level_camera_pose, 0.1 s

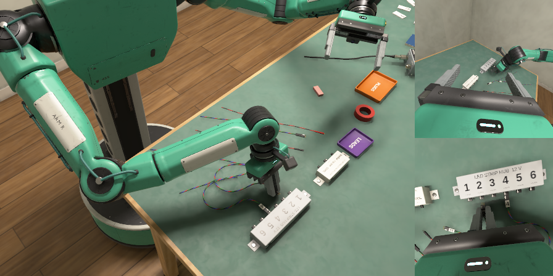R 172 816 476, 25 93 -27, -73 0 -68, 9. L 356 565 696, -29 34 -90, -96 -6 28, 110. Camera 840, 0 78 62, 100 0 0
R543704369525593473427500432009 L589641424471534410404494528110

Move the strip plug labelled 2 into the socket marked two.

R543705369526593473427500432000 L589641424471534410404495528110
